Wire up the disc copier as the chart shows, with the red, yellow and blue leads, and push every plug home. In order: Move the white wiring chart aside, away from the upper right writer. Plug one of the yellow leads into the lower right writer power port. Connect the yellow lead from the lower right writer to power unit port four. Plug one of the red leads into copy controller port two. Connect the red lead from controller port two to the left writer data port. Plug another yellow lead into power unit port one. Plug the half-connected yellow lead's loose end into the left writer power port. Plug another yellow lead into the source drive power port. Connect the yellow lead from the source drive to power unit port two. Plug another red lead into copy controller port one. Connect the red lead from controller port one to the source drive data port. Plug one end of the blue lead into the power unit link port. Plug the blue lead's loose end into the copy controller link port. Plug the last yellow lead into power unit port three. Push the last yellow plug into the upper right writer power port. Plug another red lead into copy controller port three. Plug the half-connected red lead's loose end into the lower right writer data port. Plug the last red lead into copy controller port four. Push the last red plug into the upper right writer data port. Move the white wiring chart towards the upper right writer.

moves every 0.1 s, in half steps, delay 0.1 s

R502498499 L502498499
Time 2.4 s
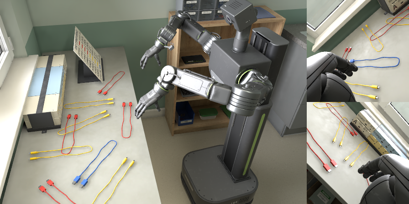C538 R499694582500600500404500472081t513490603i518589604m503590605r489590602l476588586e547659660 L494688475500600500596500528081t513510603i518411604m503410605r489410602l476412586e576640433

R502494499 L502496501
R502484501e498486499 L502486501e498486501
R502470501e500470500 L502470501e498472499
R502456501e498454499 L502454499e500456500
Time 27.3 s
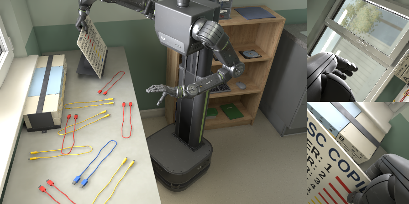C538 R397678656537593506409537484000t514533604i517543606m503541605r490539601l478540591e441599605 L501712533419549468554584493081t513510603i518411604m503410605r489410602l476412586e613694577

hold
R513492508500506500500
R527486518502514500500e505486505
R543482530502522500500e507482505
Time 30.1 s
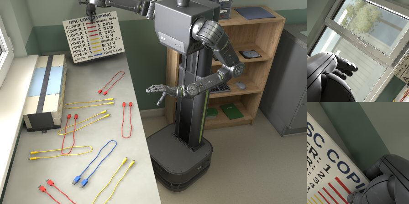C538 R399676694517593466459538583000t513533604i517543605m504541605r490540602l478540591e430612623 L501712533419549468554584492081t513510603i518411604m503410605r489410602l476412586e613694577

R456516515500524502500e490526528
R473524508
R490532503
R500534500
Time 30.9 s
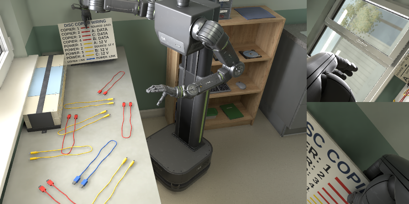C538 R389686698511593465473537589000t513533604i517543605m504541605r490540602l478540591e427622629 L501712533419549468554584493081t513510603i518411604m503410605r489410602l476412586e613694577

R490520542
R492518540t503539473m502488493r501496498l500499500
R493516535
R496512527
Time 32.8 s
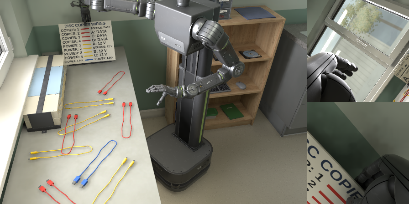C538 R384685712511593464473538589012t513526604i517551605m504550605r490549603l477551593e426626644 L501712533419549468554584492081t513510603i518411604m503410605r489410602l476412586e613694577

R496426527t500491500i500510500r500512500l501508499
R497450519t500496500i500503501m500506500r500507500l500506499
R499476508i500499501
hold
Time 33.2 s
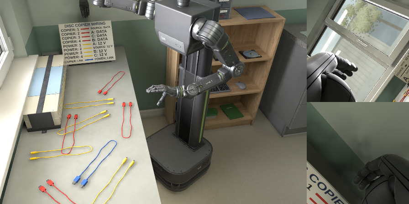C538 R383674717511593464473538589036t513516604i517564605m504563605r490563602l477564592e428621650 L501712533419549468554584492081t513510603i518411604m503410605r489410602l476412586e613694577

hold
R504498499
hold
Rt500497501i500504501m500497499r500499499
Rt500489501i499512501m500484489r500488495l501494500
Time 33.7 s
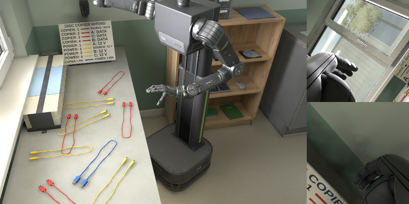C538 R383674717511593464473538589036t513515604i517564605m504563605r490564602l477565592e428621650 L501712533419549468554584493081t513510603i518411604m503410605r489410602l476412586e613694577

Rt500481500i497520500m501477476r501475481l504478492
Rt500479498i496520498m502479463r502473465l505469477
Rt500484498m502489473r502484463l503476464
Ri498506498m501497484r501495476l501490469
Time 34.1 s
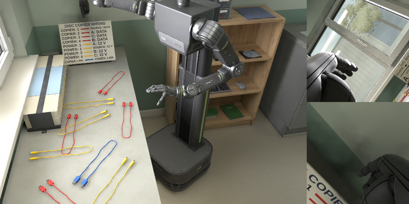C538 R383674717511593464473538589054t512495604i514586605m505537573r491535574l481537576e428621650 L501712533419549468554584493081t513510603i518411604m503410605r489410602l476412586e613694577

Rm500500493r500499491l500500484
Rr500500495l501500494
Rl501500497 B500500501
Rr500500498l500500498 B500501508
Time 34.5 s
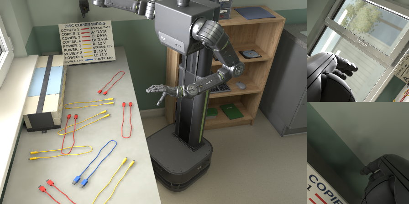C538 R383674717511593464473538589061t512490603i513589604m505537562r492534557l482533552e428621650 L501712533419549468554584493081t513510603i518411604m503410605r489410602l476412586e613694577

Rr500500499l500500499 B501504520
B501507535
B501510548
B501511558
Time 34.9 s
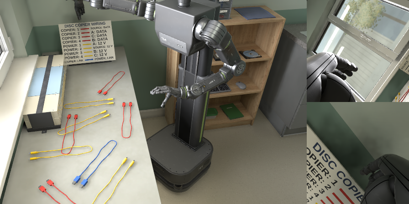C538 R376674702514593465466538586061t512490603i513589604m505537562r492534555l482533550e426621641 L508712528422549462554584497081t513510603i518411604m503410605r489410602l476412586e615694580

R504496498 B501513566
B501514571
B501514572
B501513570
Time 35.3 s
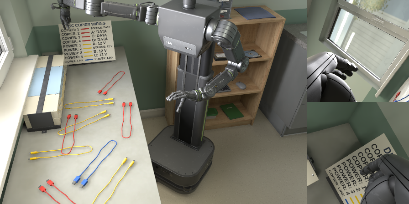C538 R364674660521593469449538578061t512490603i513589604m505537562r492534555l482533550e425621612 L529712516431549447554584508081t513510603i518411604m503410605r489410602l476412586e623694588

B501512565
B501511557
B501509546
B501507533
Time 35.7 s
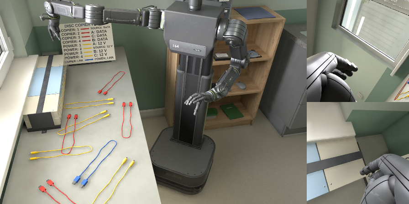C538 R360674620526593473436537567061t512490603i513589604m505537562r492534555l482533550e430621584 L549712509442549435551584518081t513510603i518411604m503410605r489410602l476412586e628694599

B501504518
hold
hold
hold
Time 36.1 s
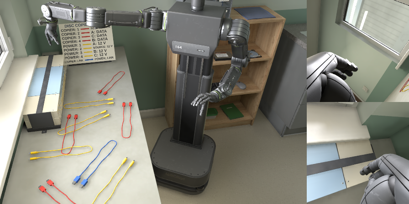C538 R361674610527593475433537564061t512490603i513589604m505537562r492534555l482533550e432621574 L554712508445549433551584520081t513510603i518411604m503410605r489410602l476412586e629694602

hold
hold
hold
hold
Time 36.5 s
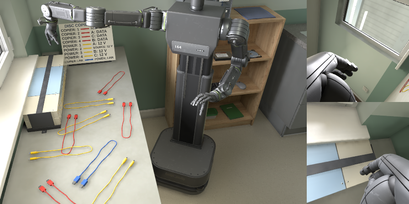C538 R361674610527593474433537564061t512490603i513589604m505537562r492534555l482533550e432621574 L554712508445549433551584520081t513510603i518411604m503410605r489410602l476412586e629694602

hold
hold
hold
R503498503501500503500
R502498507500500504500e500516496
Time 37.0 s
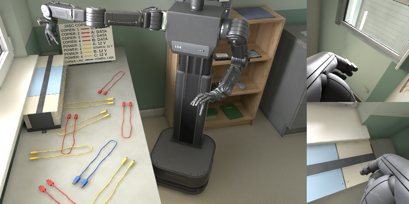C538 R361674610527593474433538564061t512490603i513589604m505537562r492534555l482533550e432621574 L554712508445549433551584520081t513510603i518411604m503410605r489410602l476412586e629694602

R497498512501498509500e498522495
R496496516502496511500e499532491
R493492519504494517500e501534487
R488484519506492522500e501544486
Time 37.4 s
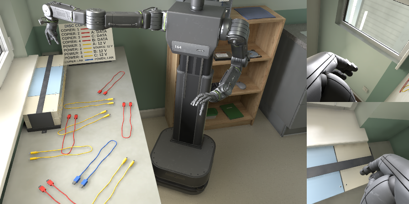C538 R360674612523594475430534563061t512490603i513589604m505537562r492534555l482533550e432624573 L554712508445549433551584520081t513510603i518411604m503410605r489410602l476412586e629694602

R482474519509488527500e501554487
R476464517513482533500e503566488 Le496498500
R472452511517476539500e503572493
R469438497521466545500e510580491
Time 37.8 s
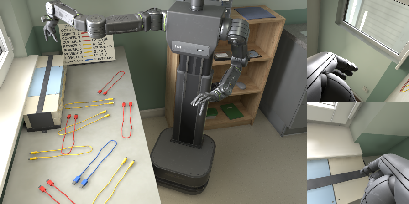C538 R356670616510598482422519559061t512490603i513589604m505537562r492534555l482533550e433633571 L554712508445549433551584520081t513510603i518411604m503410605r489410602l476412586e629694603

R466424476527456551500e509586499
R468414451533446554500e516594504
R474412419538434556500e519598512
R482420386545424554500e523604524
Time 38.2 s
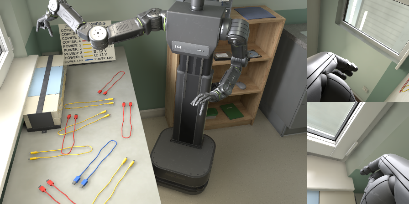C538 R349657613483598497408485537061t512490603i513589604m505537562r492534555l482533550e434649570 L554712508445549433551584520081t513510603i518411604m503410605r489410602l476412586e629694602

R499440354549416551500e528610539
R517480335546412542500e532612555
R536524331541412531500e536608574
R551568346534418518500e538600590
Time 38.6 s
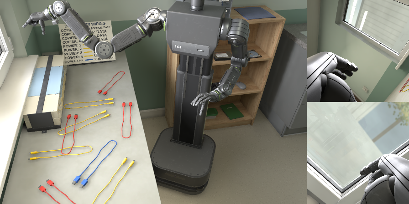C538 R346645589451587509414453481061t512490603i513589604m505537562r492534555l482533550e439668576 L554712508445549433551584520081t513510603i518411604m503410605r489410602l476412586e629694603

R566602363528422505500e540586601
R584630383523426492500e541570610
R603648401521428480500e543556616
R619658422518432471500e543540616
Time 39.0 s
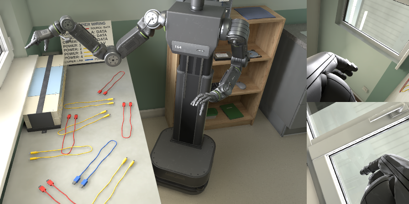C538 R357661561443582500438458434061t512490603i513589604m505537562r492534555l482533550e446685593 L554712508445549433551584520081t513510603i518411604m503410605r489410602l476412586e629694602

R633660445516436463500e541526615
R641658469514442458500e540514612
R647648491512448453500e538502605
R649634509511456451500e537492598
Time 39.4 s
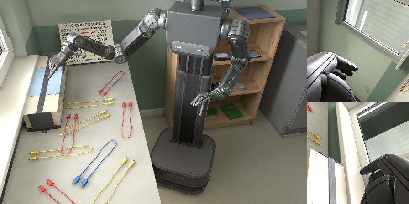C538 R380691549462592492464477410061t512490603i513589604m505537562r492534555l482533550e454691614 L554712508445549433551584520081t513510603i518411604m503410605r489410602l476412586e629694602

R644616522511462451500e532484590
R633600533510470452500e527480579
R621582537509476454500e523478567
R608564538507482460500e521478557
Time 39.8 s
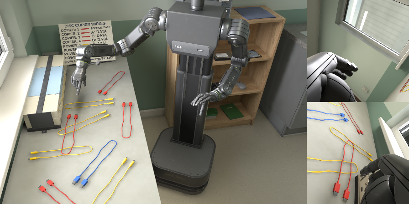C538 R408714552493599493483492402061t512490603i513589604m505537562r492534555l482533550e461689631 L554712509445549433551584520081t513510603i518411604m503410605r489410602l476412586e629694602

R589546535507486466500e516480547
R570532530505490472500e510482534
R550520522504494480500e506486524
R529512514503496488500
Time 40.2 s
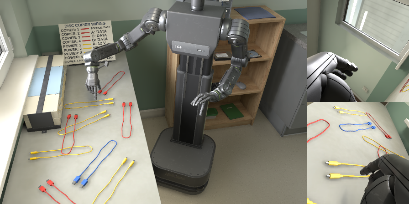C538 R426724559515599497492499400061t512490603i513589604m505537562r492534555l482533550e465686640 L554712509445549432551584520081t513510603i518411604m503410605r489410602l476412586e629694602

hold
hold
hold
hold
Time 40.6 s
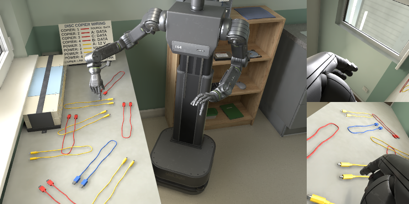C538 R429726561521598499494500400061t512490603i513589604m505537562r492534555l482533550e465685642 L554712509445549432551584520081t513510603i518411604m503410605r489410602l476412586e629694602

hold
R501500498
R501500496
hold
R501498498
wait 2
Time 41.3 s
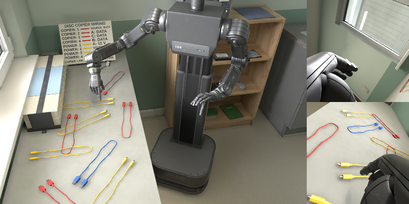C538 R429726560521598499494500400061t512490603i513589604m505537562r492534555l482533550e465685642 L554712509445549432551584520081t513510603i518411604m503410605r489410602l476412586e629694602

Rt500502501i500499500
R504504500t500509500i500494501
R504510500t500512497i500490498
R507514498t500512494i500489491
R507514498i500491488
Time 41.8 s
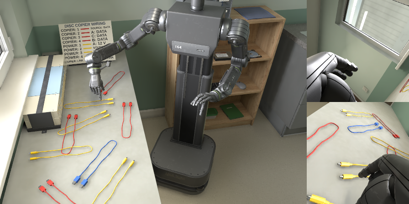C538 R429727560521598499494500400051t512496603i513581606m505537562r492534555l482533550e465685642 L554712509445549432551584520081t513510603i518411604m503410605r489410602l476412586e629694602

R509514499i500491488
R508516501i501490494
R506516500501498498500t499495489i501489497
R506514500t499500488
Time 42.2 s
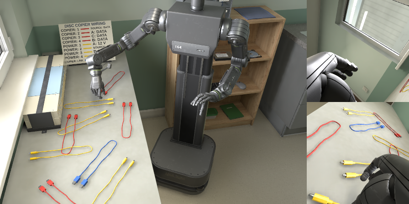C538 R431730560521598499494500400031t513508604i513567592m505537562r492534555l482533550e466686642 L554712509445549432551584520081t513510603i518411604m503410605r489410602l476412586e629694602

R507514498t501508491i501495500
R507514498t501511495i500496500
R507514498t501510497i500497500
R506514500t500504499
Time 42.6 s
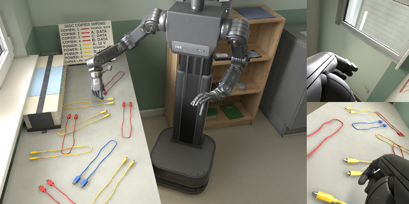C538 R431733560521598499495500400022t513513591i514559591m505537562r492534555l482533550e467687641 L554712509445549432551584520081t513510603i518411604m503410605r489410602l476412586e629694602

R506514500
R506514500t500501500
R506514500t501504500
R506516500
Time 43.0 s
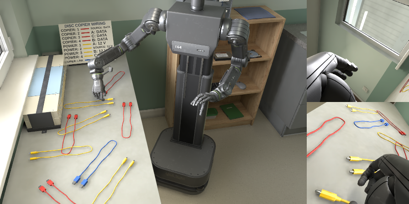C538 R432735560521598499495500400017t514518590i514557591m505537562r492534555l482533550e468688641 L554712509445549432551584520081t513510603i518411604m503410605r489410602l476412586e629694602

R509516499499498502500t500503499i500496499l500500499
R509514499t500501500i500500501l501500500
R509514499t500503499i500497499l500500499
R506514500t500500501i500502501l500500501
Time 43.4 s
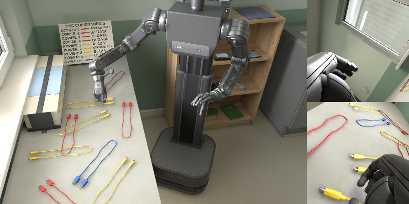C538 R433739560521598499496500400012t514522590i515555591m505537562r492534555l482533550e469688641 L554712509445549432551584520081t513510603i518411604m503410605r489410602l476412586e629694602

R506514500i500501500
R506516500
R504518500i500501500
R503520499
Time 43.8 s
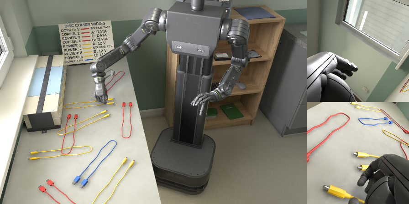C538 R434741560521598499496500400012t514522591i514556592m505537562r492534555l482533551e470689641 L554712509445549432551584520081t513510603i518411604m503410605r489410602l476412586e629694602

R503516499
hold
hold
hold
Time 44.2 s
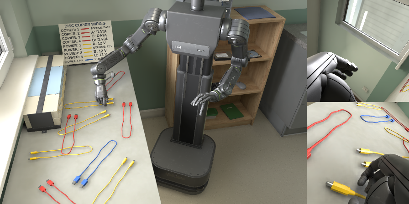C538 R435744560521598499496500400013t514522591i514557592m505537562r492534555l482533551e471690640 L554712509445549432551584520081t513510603i518411604m503410605r489410602l476412586e629694602

hold
R500502500
R500506500
R500508500
R500508500
R502508501
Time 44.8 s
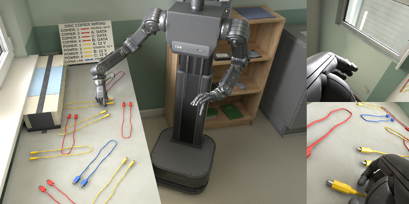C538 R435745560521598499496500400013t514522591i514557592m505537562r492534555l482533551e471690640 L554712509445549432551584520081t513510603i518411604m503410605r489410602l476412586e629694602

R502508501
R502498501
hold
hold
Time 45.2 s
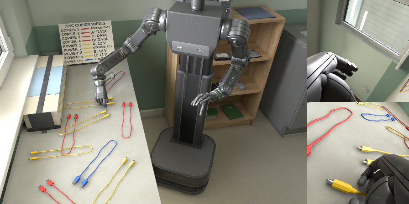C538 R434746560521598499496500400013t514522591i514557592m505537562r492534555l482533551e471691639 L554712509445549432551584520081t513510603i518411604m503410605r489410602l476412586e629694602

hold
hold
hold
R503500499t500505500i500495500
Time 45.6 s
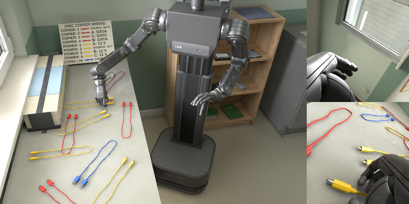C538 R434746561521598499496500400013t514522591i514557592m505537562r492534555l482533551e471690640 L554712509445549432551584520081t513510603i518411604m503410605r489410602l476412586e629694602

hold
Ri500495500
Ri501495500
Ri501495500
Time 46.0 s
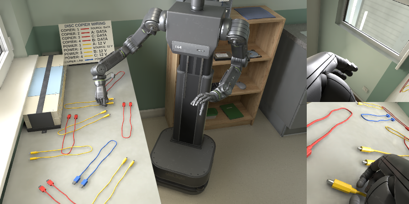C538 R435746561521598499496500400006t514526591i515552592m505537562r492534555l482533551e471691640 L554712509445549432551584520081t513510603i518411604m503410605r489410602l476412586e629694602

Rt501501500i501495500
Rt500502500i500495500
Rt500504500i500495500
Rt500504500i500496500
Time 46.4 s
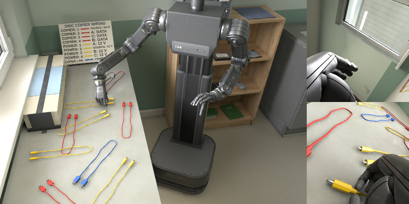C538 R435746561521598499496500400002t515528591i516547592m505537562r492534555l482533551e471691640 L554712509445549432551584520081t513510603i518411604m503410605r489410602l476412586e629694602

Rt500504500i500497499
Rt501503498i501496497l500500499
Rt500505497i501494496m500500499r500500499l500500498
R503494499m500500498r500500498
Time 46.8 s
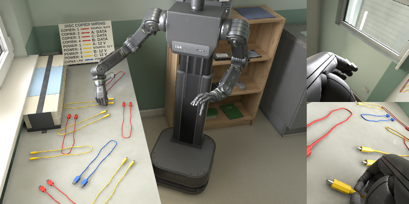C538 R435746561521598499496500400000t514530591i516544592m505537562r492534555l482533550e471691640 L554712509445549432551584520081t513510603i518411604m503410605r489410602l476412586e629694602

R503486499t500505498m500500498l500500498
R503476499m500500498r500501498
R503470499t501506497i502493496m500500498l500501498
R502466501t501507497m500500498r500501498
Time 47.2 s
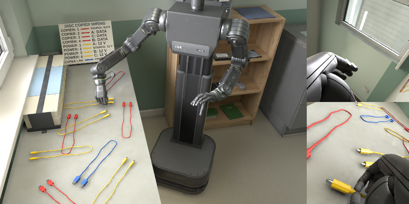C538 R435744560521598499496500400000t515530591i516544592m506537560r492534553l482533548e471690640 L554712509445549432551584520081t513510603i518411604m503410605r489410602l476412586e629694602

R500464500t501508496i501492495m500500498
R500472500r500500498l501500499
Rt501509495i498492495m500500499
Rt503510495i502491494m500500499
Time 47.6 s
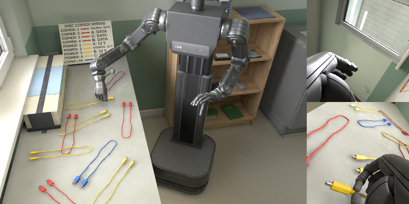C538 R435738561521598499496500400000t513531591i516543592m506537557r492535551l482534546e470688642 L554712509445549432551584520081t513510603i518411604m503410605r489410602l476412586e629694602

Ri502490493m500500498r500501498l500500499
Rt502509496i501491495m500500498l500500498
R502498501m500500498r500501498
R498492506500508500500t502509495m500500498r500501498l500501498
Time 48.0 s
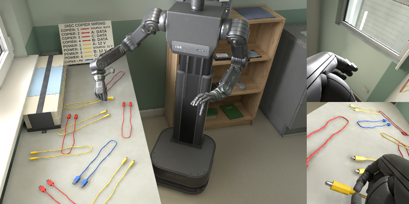C538 R435737561521598499496500400000t513531591i516543592m506537556r492535549l482534545e470688642 L554712509445549432551584520081t513510603i518411604m503410605r489410602l476412586e629694602

R492486514500518500500i502491494m500501498
R485484528498528499500
R478484541498538499500
R475486548498542499500
